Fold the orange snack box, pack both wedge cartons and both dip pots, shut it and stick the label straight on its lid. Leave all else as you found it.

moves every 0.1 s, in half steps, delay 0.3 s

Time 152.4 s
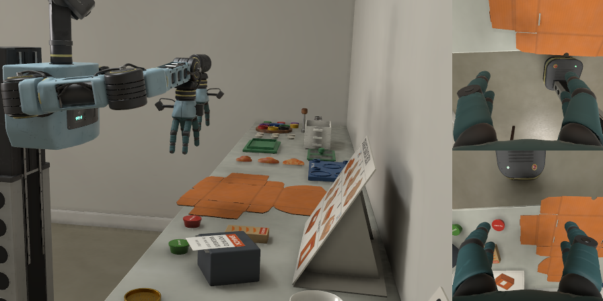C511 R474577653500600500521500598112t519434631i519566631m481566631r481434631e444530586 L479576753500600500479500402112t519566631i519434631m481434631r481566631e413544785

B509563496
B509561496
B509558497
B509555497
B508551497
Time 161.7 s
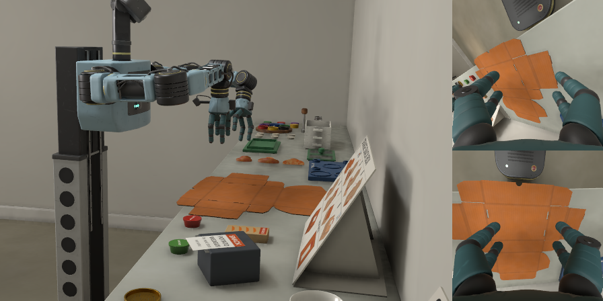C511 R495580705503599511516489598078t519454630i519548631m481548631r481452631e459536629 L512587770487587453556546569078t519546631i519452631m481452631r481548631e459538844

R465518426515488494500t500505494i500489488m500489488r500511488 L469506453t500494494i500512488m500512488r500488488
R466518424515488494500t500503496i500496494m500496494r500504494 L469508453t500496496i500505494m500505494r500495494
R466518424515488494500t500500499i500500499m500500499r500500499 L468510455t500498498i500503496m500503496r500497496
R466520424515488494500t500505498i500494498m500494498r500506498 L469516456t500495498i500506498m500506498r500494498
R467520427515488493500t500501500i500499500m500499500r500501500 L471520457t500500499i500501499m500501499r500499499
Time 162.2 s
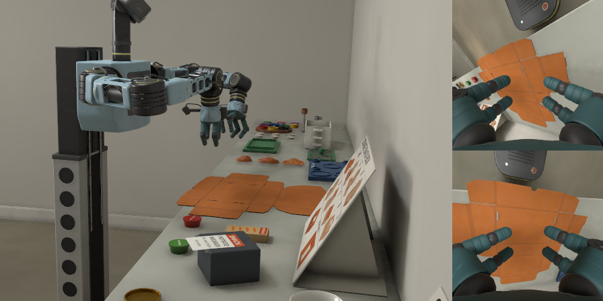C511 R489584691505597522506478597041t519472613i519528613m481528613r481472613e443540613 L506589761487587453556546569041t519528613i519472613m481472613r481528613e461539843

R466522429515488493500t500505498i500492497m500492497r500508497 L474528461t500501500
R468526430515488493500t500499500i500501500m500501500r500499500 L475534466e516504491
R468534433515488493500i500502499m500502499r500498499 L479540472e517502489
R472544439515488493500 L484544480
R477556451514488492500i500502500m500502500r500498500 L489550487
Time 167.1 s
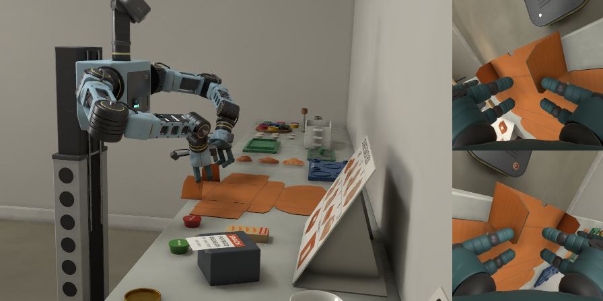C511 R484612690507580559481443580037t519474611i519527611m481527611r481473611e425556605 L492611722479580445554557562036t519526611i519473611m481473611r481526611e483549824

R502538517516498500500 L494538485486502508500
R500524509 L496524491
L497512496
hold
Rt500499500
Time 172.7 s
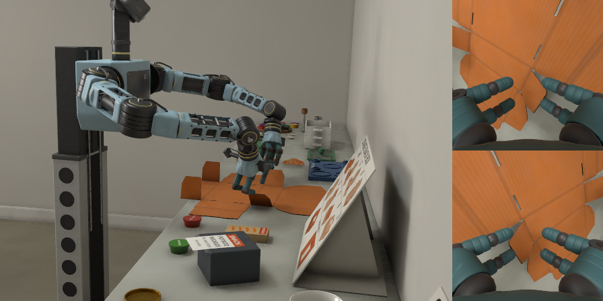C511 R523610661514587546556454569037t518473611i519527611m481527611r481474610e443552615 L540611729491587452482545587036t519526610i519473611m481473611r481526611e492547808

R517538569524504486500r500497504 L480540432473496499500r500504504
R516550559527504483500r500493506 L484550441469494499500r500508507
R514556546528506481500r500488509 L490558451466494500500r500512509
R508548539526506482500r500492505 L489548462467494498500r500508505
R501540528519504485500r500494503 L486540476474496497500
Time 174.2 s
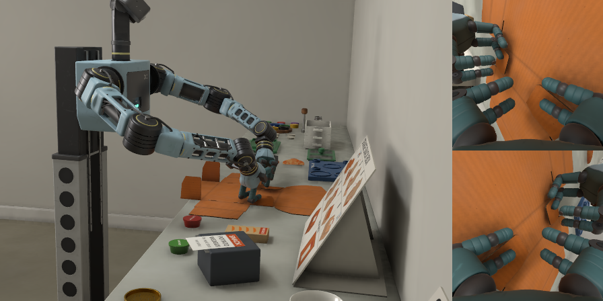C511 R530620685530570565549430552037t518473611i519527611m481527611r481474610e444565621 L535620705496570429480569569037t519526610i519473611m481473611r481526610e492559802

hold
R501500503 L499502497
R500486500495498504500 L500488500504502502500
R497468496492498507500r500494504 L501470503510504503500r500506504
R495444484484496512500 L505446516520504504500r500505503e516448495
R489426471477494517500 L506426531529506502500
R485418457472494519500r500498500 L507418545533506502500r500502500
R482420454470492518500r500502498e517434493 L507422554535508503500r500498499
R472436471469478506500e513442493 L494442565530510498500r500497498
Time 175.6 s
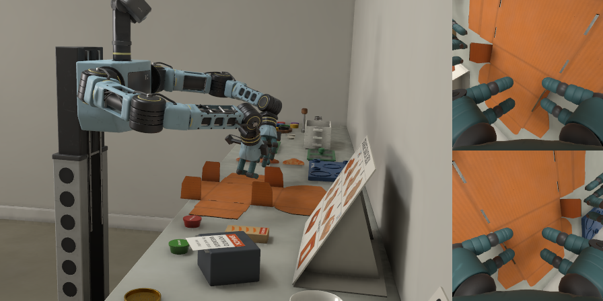C511 R523602678514588546538453579037t518473611i519527611m481527611r481473612e447549617 L534604720491587452487547587037t519526610i519473611m481473611r481527612e493543807

R447500530457392474500 L475514587516516491500e472488551
R451518528460390478500 L480518587516516491500e472490546
R461536526461388483500 L483522586516516491500e475492541
R470548522463386489500e536500538 L485524585515518493500
R479556518464386494500 L486528584515518493500
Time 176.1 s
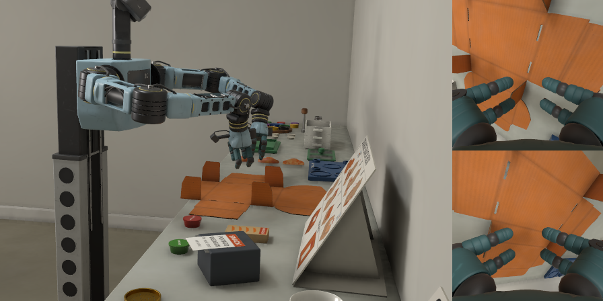C511 R512600683508596526464479591037t518473611i519527611m481527611r481473611e450544619 L529606738493592463500538593037t519526610i519473611m481473611r481526611e487540819

R485560515467390498500 L488532580515518493500
R489562512473408499500 L490544572515516493500
R491562509481430501500 L493554562517516493500
R494560503488458500500 L496562550517516493500
R496558500 L498562538515516494500
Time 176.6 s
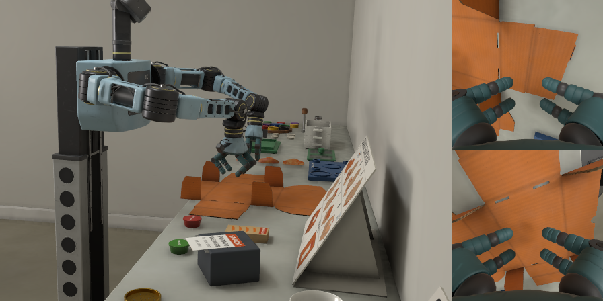C511 R508611687501600505409499541037t518473611i519527611m481527611r481473611e457545627 L526612755494596473513527595037t519526610i519473611m481473611r481526611e481540827

R496542498 L498550524511512497500
R496526498 L498530512
L498512504504502497500
hold
hold
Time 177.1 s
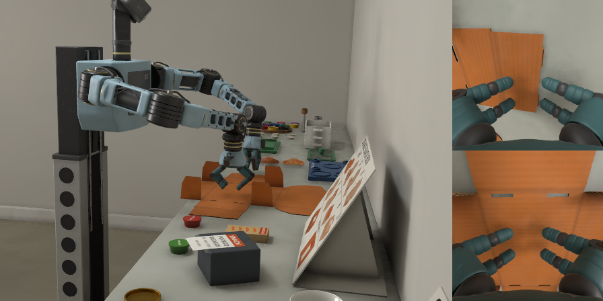C511 R507621687500600500403500524037t518473611i519527611m481527611r481473611e458549630 L526623763495598482523519596037t519526610i519473611m481473611r481526611e481543827

hold
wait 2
R496518500 L496516500508500498500
R493536501502500501500 L494530499514500496500
R493546501 L491532495514500496500
R494544499e505516512 L492520489
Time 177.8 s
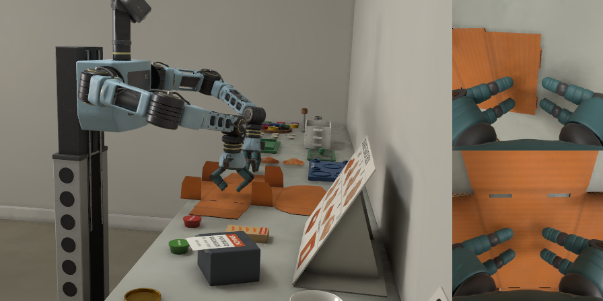C511 R507622687500600500403500524037t518473611i519527611m481527611r481473611e458550631 L526624763496598483523517596037t519526610i519473611m481473611r481526611e481543827

R496528500500500500500 L492506482
L492504477t500501501r500501501
L494494481491500504500
Ri500501501m500501501 L498482487480500507500
Rt500499501r500499501 L498470492467500510500t500501501
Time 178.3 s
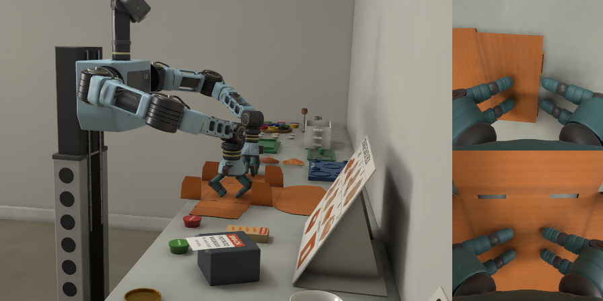C511 R507628687500600500403500524036t518474610i519526610m481526610r481474610e458552632 L525628762498599490523510597036t519526610i519473611m481473611r481526610e484544824

L498458495460500510500
Rt500498502i500502502 L498442487456500510500
Rm500502502 L495432479456500510500t500498499i500503499m500503499r500496499
Rr500498502 L492430464458500509500t500494498i500507497m500507497r500492497
L488436450463500509500t500496498i500505498m500505498r500494497
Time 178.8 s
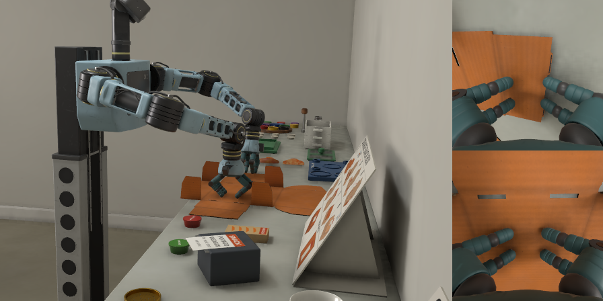C511 R507628687500600500403500524035t518474610i519526610m481526610r481474610e458551631 L524623760493596473522527593038t519528612i519473611m481473611r481528612e479544829

L485448439468502508500e499494502
Rt501497503i500503503 L484462434473502508500t500497499r500495498
Rm500503503 L487476445479502505500t500498500i500501499m500501499r500496499
Rr500498502 L492486464486500504500r500498500
L502486505t500502501i500499500m500499500r500501501
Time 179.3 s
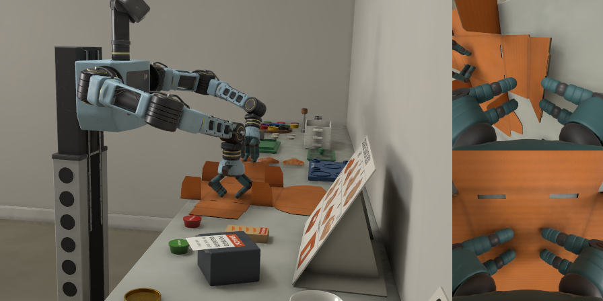C511 R507628687501600500403501524035t518474610i519526610m481526610r481474610e458552631 L522610753488586450520552583029t519524609i519478609m481478609r481524609e477543831

L512484545500500500500t500504501i500495502m500495502r500506502
Rt498496503i500504503r500497502 L520514577505500498500t500504501
Rm500503503 L522552585508500498500r500504502
Rt499495503m500504503 L517586561508500498500t500501501
L508596527508500498500
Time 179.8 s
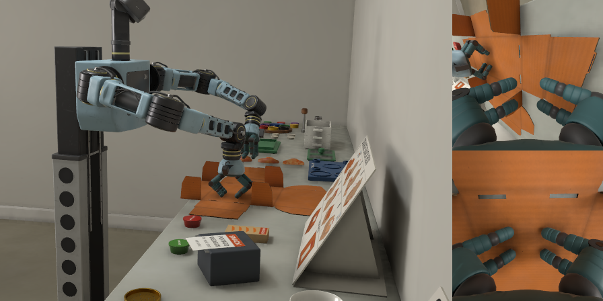C511 R507628687500600500403501524035t520475610i519526611m481526611r481474611e459551632 L522606752486582444520557580032t519525610i519477609m481477609r481524610e475543833

L495574484
Ri500505503 L488546455e521512478
Rr500497502 L487520457e519502481
Rt500495503m500505503
hold
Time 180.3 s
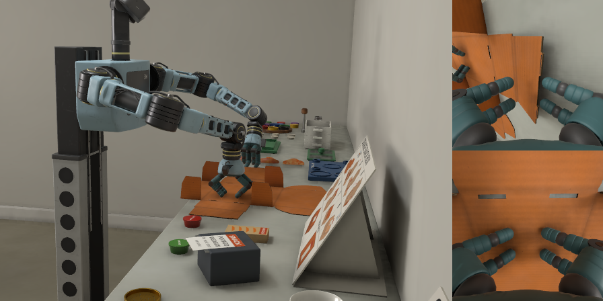C511 R507628687500600500403500524036t518474611i519526611m481526611r481474611e458551632 L524622760487585448520553582036t519527611i519474611m481474611r481526611e476548831

hold
Ri500506503 L501500498
Rr500496502
Rm500506503
hold
L502500496
Ri500507503
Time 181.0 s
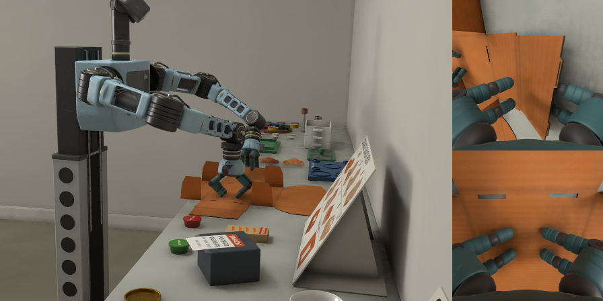C511 R507628687500600500403500524036t519474611i519526611m481526611r481474611e458551632 L523623755487585449520553582036t519527611i519474611m481474611r481526611e477547830

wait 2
Rm500507503 L494498474
L488490450
Rt500494503 L486462442499500502500
L488432448497500501500
L486408447
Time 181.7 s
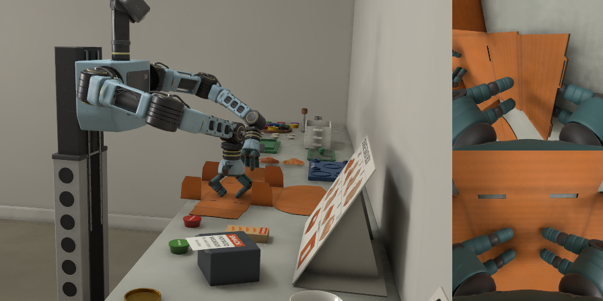C511 R507628687500600500403500524037t519474611i519526611m481526611r481474611e458551632 L522623752487585449520553582036t519527611i519474611m481474611r481527611e478547829

Rr500495502 L483402431500500500500
L478412411505500498500e532466467
L473428394510500499500r500499499
L469452385513500498500
L470470388t500505504i500494505m500494505r500505504
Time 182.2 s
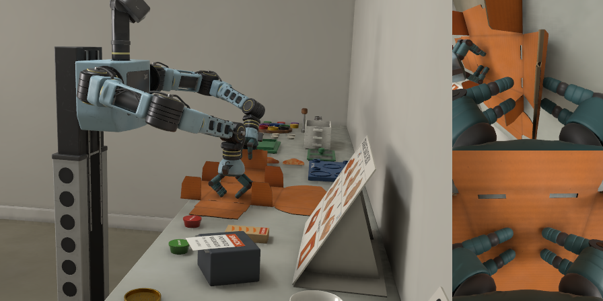C511 R507628687500600500403500524037t519473611i519526611m481526611r481473611e458551632 L520607739488585449520553582036t519527611i519474611m481474611r481527611e481543827

L481474426492500502500t500507505r500506505
Ri500507503 L495468479474500506500t500507505r500507505
Rr500496501 L513460551463500509500t500505504i500497502r500504503
L519454599463500509500r500501501e430512594
L482452600473500512500e424498593
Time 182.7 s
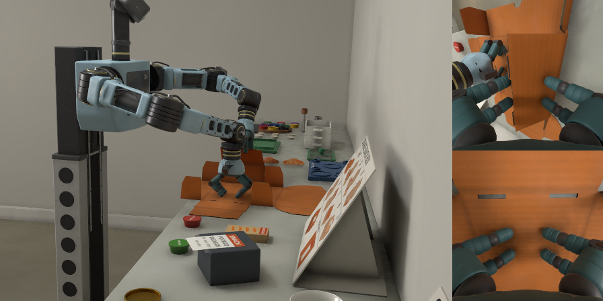C511 R507628687500600500403500524037t519473611i519527611m481527611r481473611e459551632 L515598721487585449520552583047t519532616i519469615m481469615r481532615e488540817

L432452570482498515500t500498499r500499499e428490577
L388460530492500519500t500499500i500501500m500501500r500499500e436488563
L367470505496500520500t500497499i500505499m500504499r500495499e447490546
L358482489497500521500t500496499i500506498m500506498r500493498
L357492481496500523500i500506498m500506498r500494498
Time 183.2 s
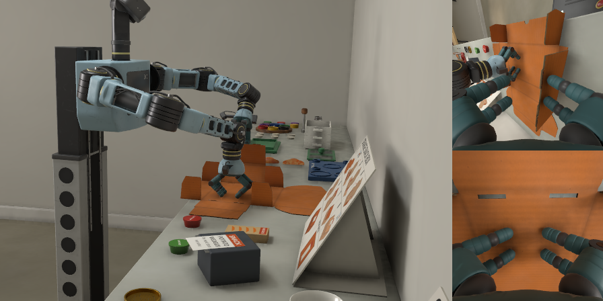C511 R507628687500600500403500524037t519473611i519527611m481527611r481473611e458551632 L508589736482573434514568572050t519534617i519468616m481468615r481533616e474540834

L358506477497500521500t500500499i500497501m500497501r500503500
L367526477497500521500t500501499r500505501
Rt500494502 L399560481497502521500r500505501
L438586489498502520500
L470578493499502515500
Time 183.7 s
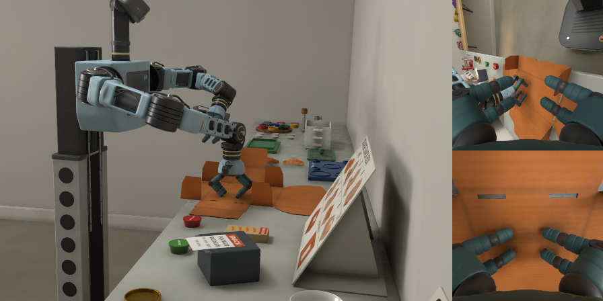C511 R507628687500600500403500524037t519473611i519527611m481527611r481473611e459552632 L480588733472569433504571570045t519532616i519471615m481471615r481530615e466541840

L488552498500500509500
L494524499
hold
hold
hold
